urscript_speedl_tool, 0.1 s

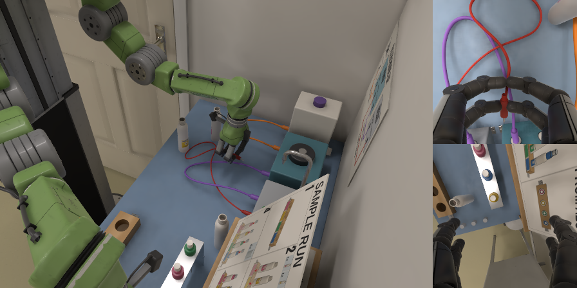R -116 590 157, 6 100 1, 80 -4 -60, 126, tips 18 -74 147, 18 74 147, -18 74 147, -18 -74 147. L 71 789 728, -6 100 3, 59 1 81, 0, tips 19 8 132, 18 -5 131, -18 -11 129, -18 10 129. Base. Camera 867, 2 71 70, 100 -3 0

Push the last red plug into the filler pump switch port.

speedl(in_tool([0.000, 0.000, 0.000, 0.00, 0.00, 0.00]), a=5) # right
rq_move(0) # right
set_thumb([0.000, 0.000, 0.000]) # right
set_index([0.000, 0.000, 0.000]) # right
set_middle([0.000, 0.000, 0.000]) # right
set_ring([0.000, 0.000, 0.000]) # right
speedl(in_tool([-0.092, 0.160, 0.050, 0.03, 0.03, -0.42]), a=5) # left
rq_move(255) # left
set_thumb([0.000, 0.000, 0.000]) # left
set_index([0.000, 0.000, 0.000]) # left
set_middle([0.000, 0.000, 0.000]) # left
set_ring([0.000, 0.000, 0.000]) # left
set_base([0.000, 0.000, 0.00])
